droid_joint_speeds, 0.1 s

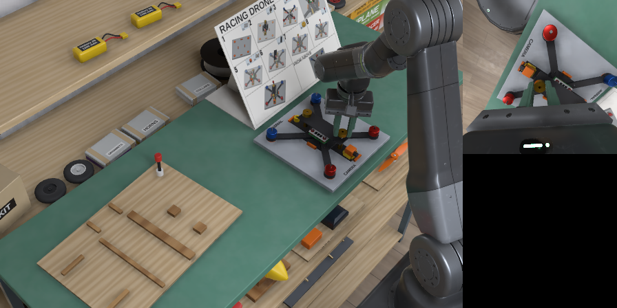R joints 24 41 90 1 50 -154, 478 -255 938, 0 1 -100, 77 63 1, 22. Torso joints 497. Base. Camera -73 733 2004, 47 -50 -73, -72 -70 1

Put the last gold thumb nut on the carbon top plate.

[0.00, 0.04, 0.01, 0.00, -0.05, 0.00, 1.00, 0.000, 0.000, 0.000, 0.00]
